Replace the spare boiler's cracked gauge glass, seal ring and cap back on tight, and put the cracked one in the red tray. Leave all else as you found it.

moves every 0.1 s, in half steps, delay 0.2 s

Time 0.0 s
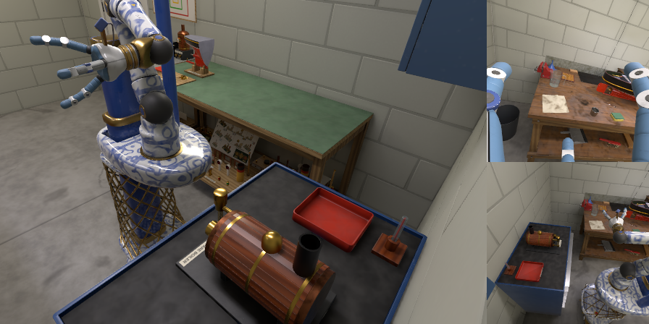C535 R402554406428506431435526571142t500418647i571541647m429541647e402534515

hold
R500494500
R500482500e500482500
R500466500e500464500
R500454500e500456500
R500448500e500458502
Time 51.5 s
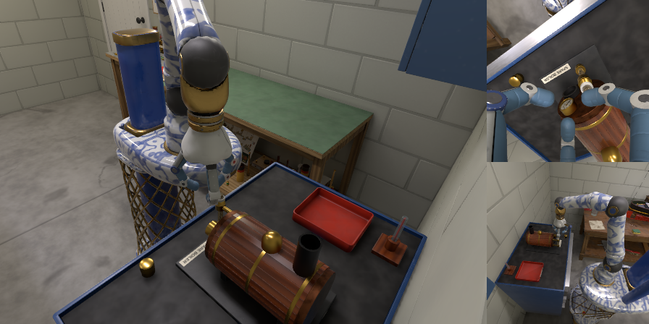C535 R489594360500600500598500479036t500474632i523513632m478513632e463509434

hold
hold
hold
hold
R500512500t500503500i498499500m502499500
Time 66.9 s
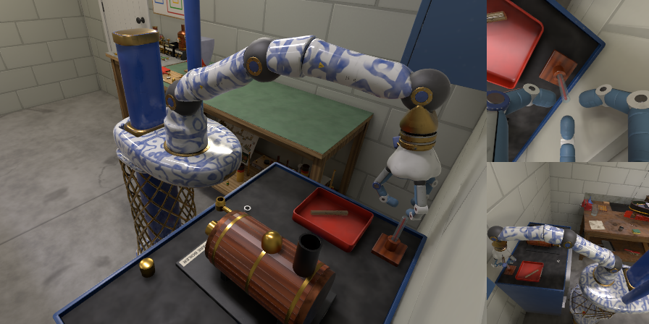C535 R592603362518597486578478441031t500476633i520511632m479511633e515545417

R500518494t500504499i498499500m503499499
R501534488t500506499i496498500m505497499
R501536488t500506500
R502528492i496498500m505498500
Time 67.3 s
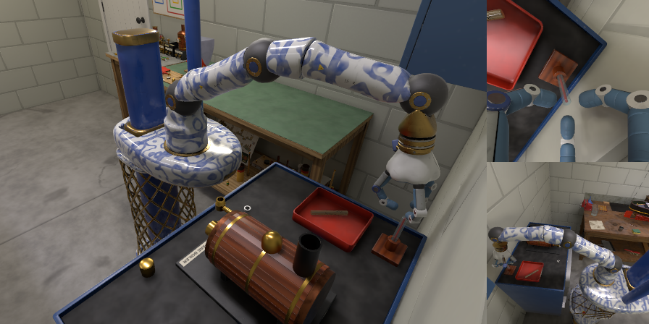C535 R592607360518597486578478441026t500479632i519511632m482510633e515546416

R501514496t500503500i496498500m504498500
Rt500503500i496498500m504498500
Rt500504500i496498500m504497500
Rt500504500i496498500m504498500
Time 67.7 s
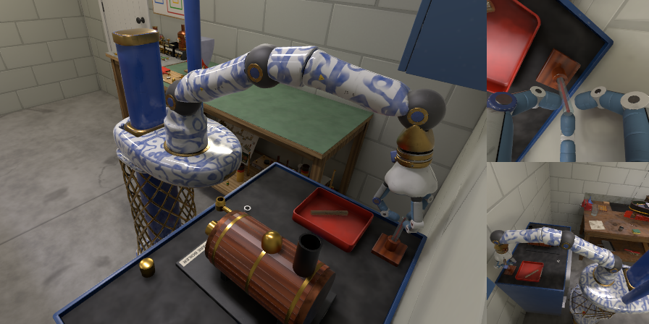C535 R593611359518597486577478441017t500483632i515509632m486508633e516548416

Rt500504500i496498500m504498500
Rt500502500i496497500m502499500
Rt500501499i498498498m503498498
Rt500502497i496497496m505497496
R500498500
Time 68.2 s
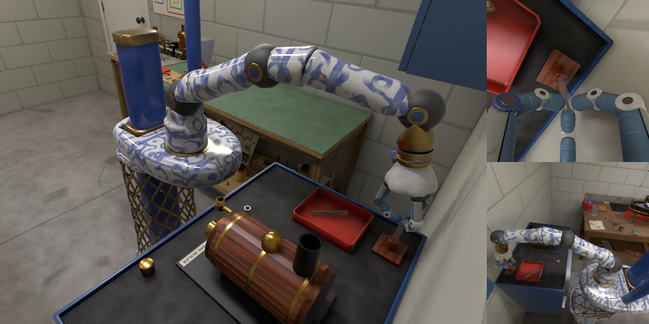C535 R593611359518597486577477441009t500487633i511507633m489506633e516548416

R500488500t500503498m504498497
R499476502i497499498
R499470502
R500470500
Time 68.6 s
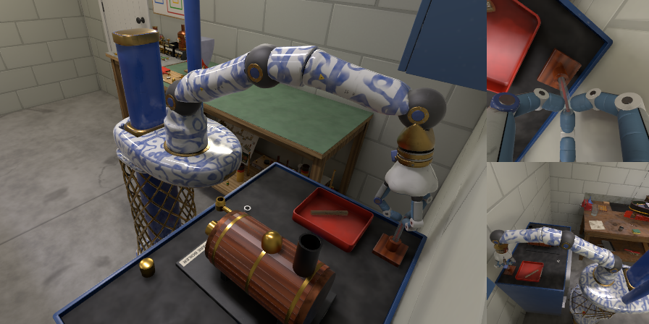C535 R593609359518597486577477441009t500487632i511506632m490505632e516547416

R500474500
R500478500
R500486500
hold
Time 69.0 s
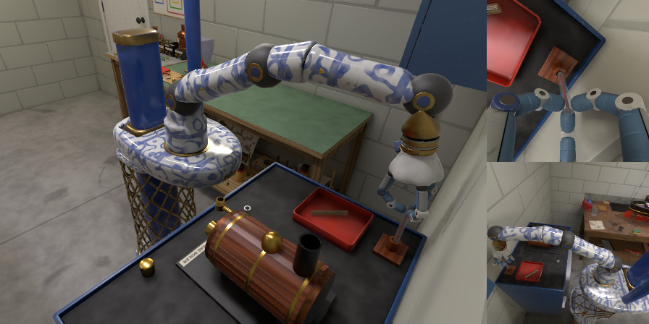C535 R593603359518597486577477441008t500487632i511506632m490505632e516548416

hold
R485482500t500504497i494497496m505496496
R467466499t500509493i487493490m512492490
R441458502t500515489i481489483m519489482
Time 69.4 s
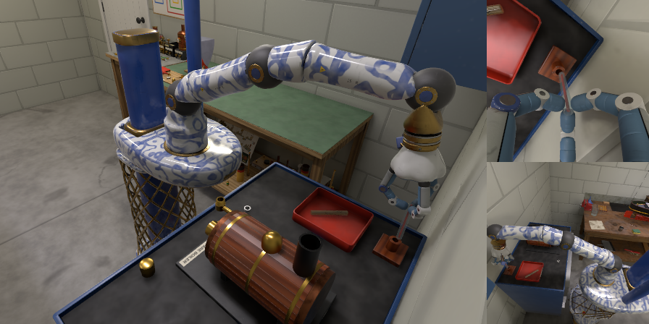C535 R592602359518597486578478441008t500487632i511506632m490505632e515546416

R420458503500498500500t500517487i480488481m521489480
R403460504501494502500m521489481
R395464504501488504500
R392468501503484505500
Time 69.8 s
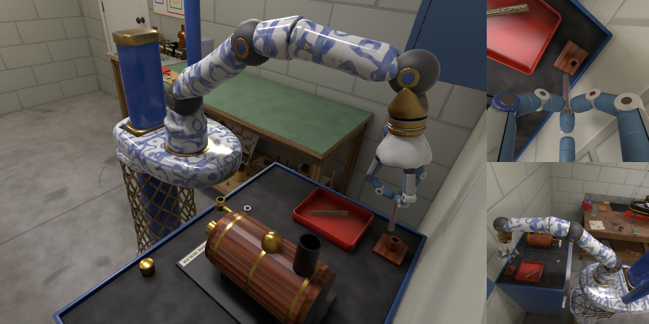C535 R578593360518597486578477442007t500488632i510506631m491505631e501529420

R389470502504482507500
R389474502504478507500
R389476502504476507500
R389478502506476508500
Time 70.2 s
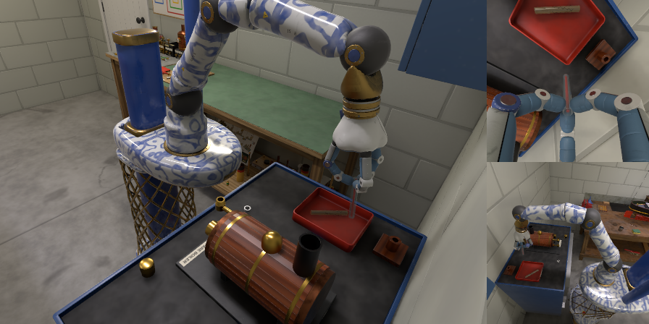C535 R554586361516598489586480452007t500488632i510506631m491505631e485517426

R390478500506476508500
R390480500506478508500
R387482502504478507500
R387486502505480505500
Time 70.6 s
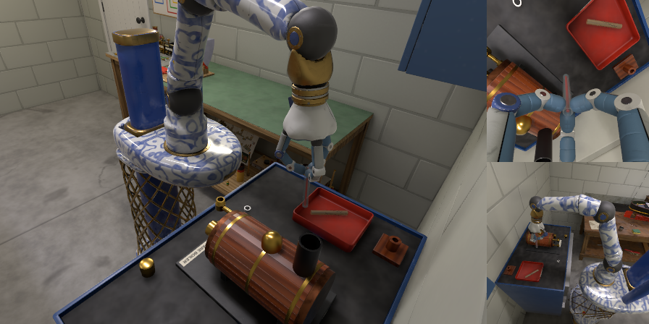C535 R533582361514599494593485466007t500488632i510506631m491505631e476513430

R392488501503484505500
R402492500
R418496502501496502500
R439504502
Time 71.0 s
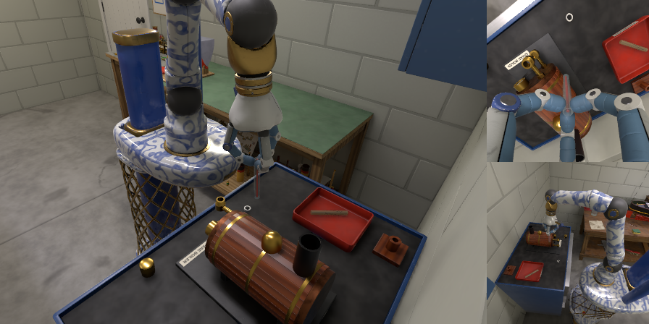C535 R505579362511599498597489480007t500488632i510506631m491505631e466508438

R461508499
R482506499
hold
R498500499
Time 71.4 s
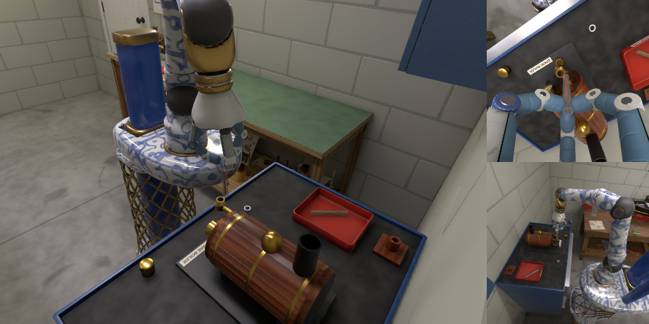C535 R494579363510599499598490481007t500488632i510506631m491505631e464507440

hold
R500500500
R502504499500500506500
R503508497501500511500
R502506499500500508500
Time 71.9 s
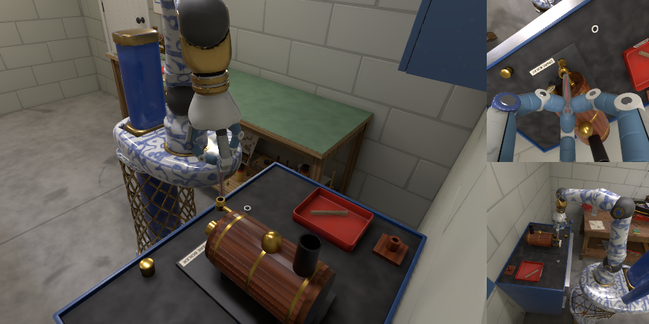C535 R493580362509600499598491481007t500488632i510506631m491505631e464507440

R500500500
hold
Rt500516486i481487482
hold
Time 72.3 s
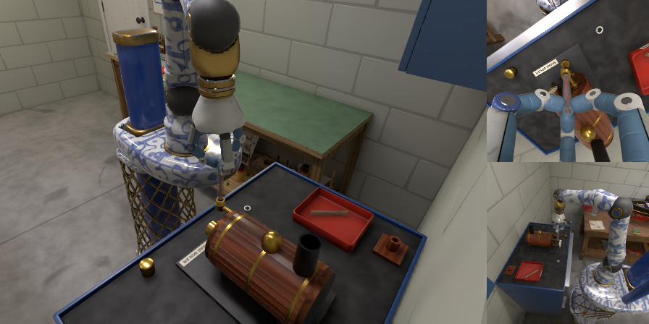C535 R494581362504600499598496481007t500488632i510506631m491505631e465508439

R500500500
R500502500
R500504500
R500504500
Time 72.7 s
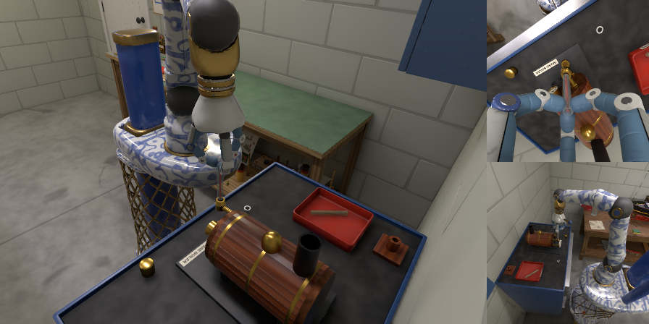C535 R494581362504600499598496481007t500488632i510506631m491505631e465508439

R500506500
R500510500
R500510500
R500510500
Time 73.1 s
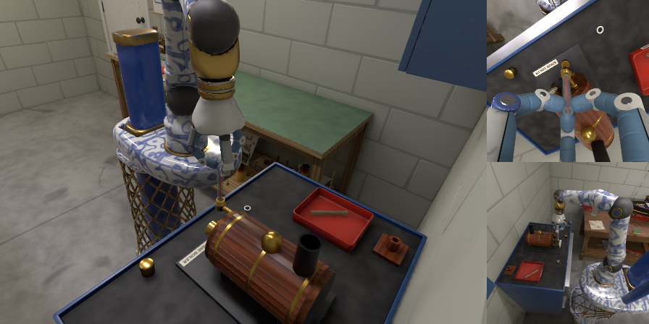C535 R494582362504600499598496481007t500488632i510506631m491505631e465508439

R500510500
R500510500
R500512500
R499512502
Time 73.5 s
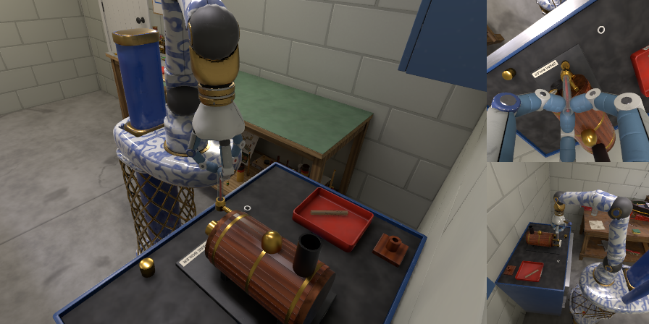C535 R494584362504600499598496481007t500488632i510506631m491505631e465508438

R499510502
R500510500
R501510498
R500510500
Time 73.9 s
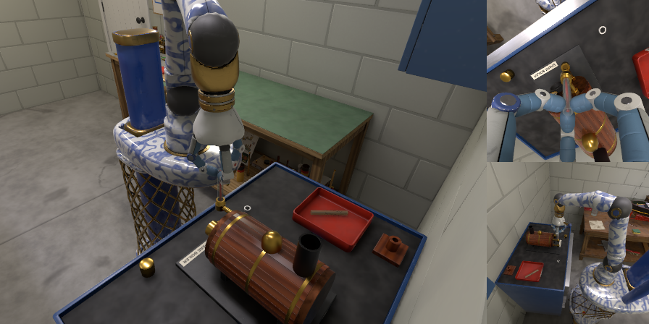C535 R494587362504600499598496481007t500488632i510506631m491505631e465508438

R499512502
R500512500
R500510500
R500510500
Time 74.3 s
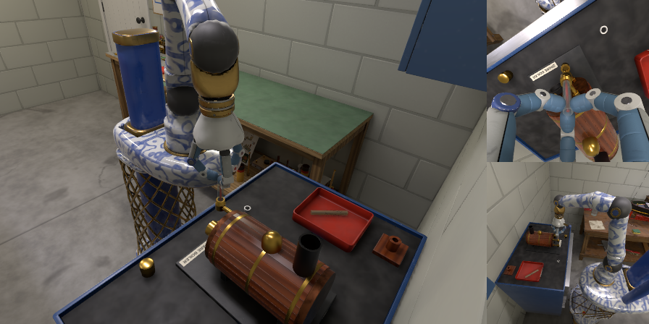C535 R494589362504600499598496481007t500488632i510506631m491505631e465508437

R500510500
R498510499
R498510499
R500510500t500517485m520488482
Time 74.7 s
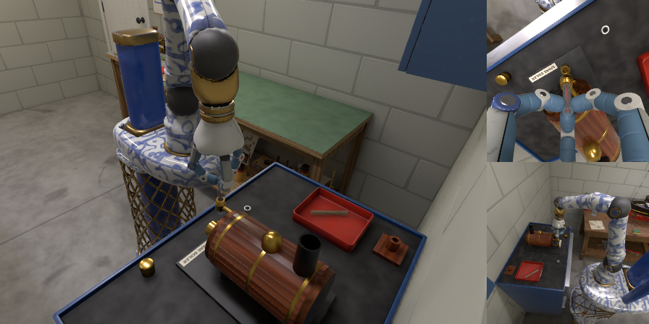C535 R494592362504600499598496481007t500488632i510506631m491505631e465508437

R500510500
R500510500
R500510500
R500512500
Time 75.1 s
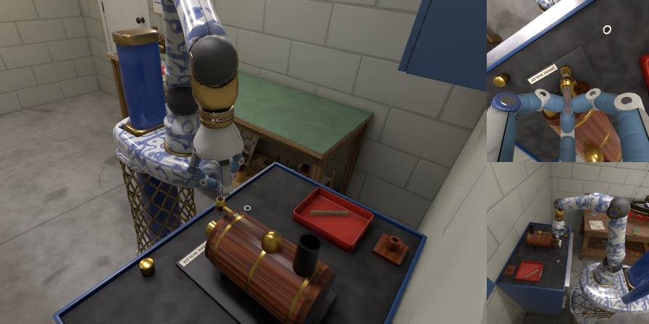C535 R494595362504600499598496481007t500488632i510506631m491505632e465508436

R500512500
R500510500
R500510500
R500512500
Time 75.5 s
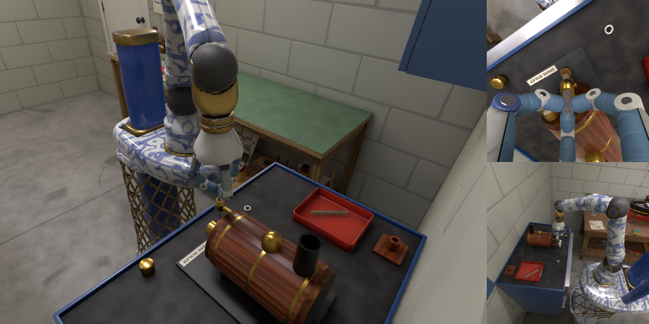C535 R494597362504600499598496481007t500488632i510506631m491505632e466509435

R500510500
hold
R499502502
hold
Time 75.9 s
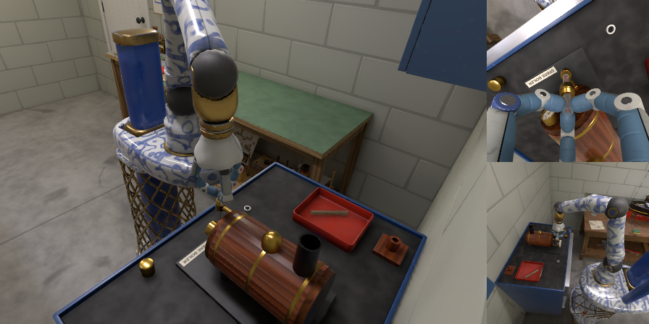C535 R494599362504600499598496481007t500488632i510506631m491505632e466509435

hold
hold
R501498498
R501500498
hold
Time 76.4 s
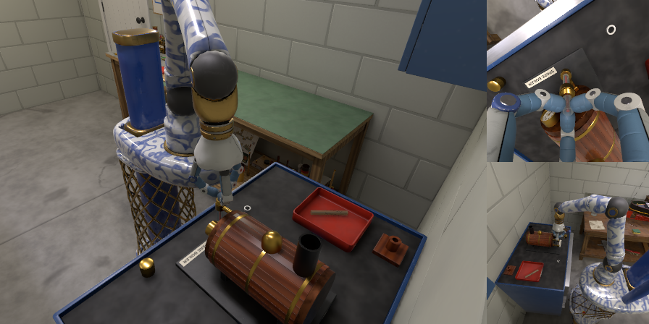C535 R494600362504600499598496481007t500488632i510506631m491505632e466509435

R500502500
R500506500
R500510500
R500510500
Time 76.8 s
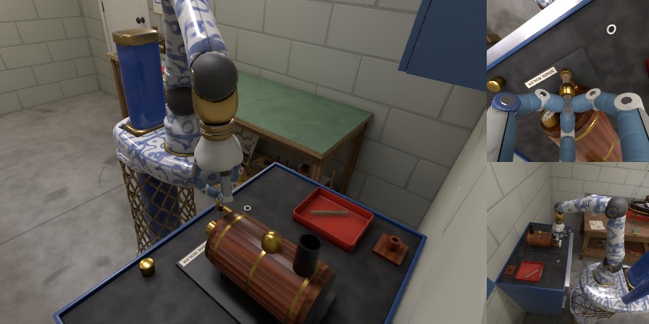C535 R494600362504600499598496481007t500488632i510506631m491505632e466509434

R500508500
hold
Rt500517484i481487483
hold
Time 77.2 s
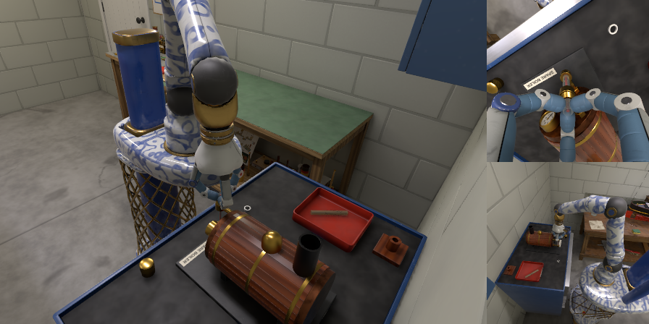C535 R494602362504600499598496481007t500488632i510506631m491505632e466509434

hold
Rt500509493i490493493m511493492
Rt500499500i499500500m501500500
R500498500500502500500i501500500m499500500
Rt500498500i501501500m499501500
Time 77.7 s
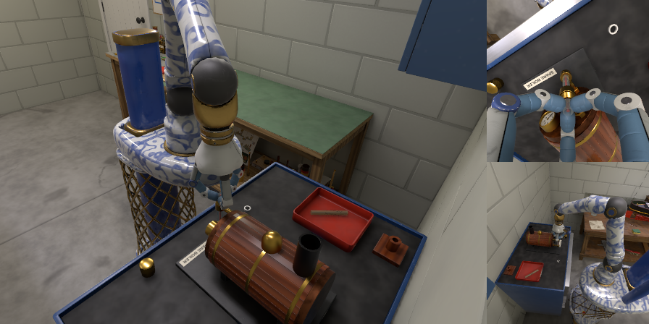C535 R494602362504600499598496481007t500488632i510506631m491505632e466509434

Rt500498499i502501499m498501499
R500496500t500498499i502501499m498501499
R500482500t500492500i508505500m491505500
R501466502500498500500t500489501i510506501m489507501
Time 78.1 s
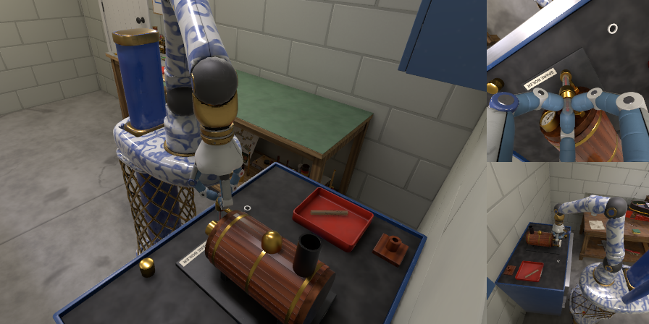C535 R494602362504600499598496480011t500486632i512507632m489506632e466509434

R507464512500496500500i508505501
R517474528500494500500
R530502550501490502500t500499500
R538534567501486502500
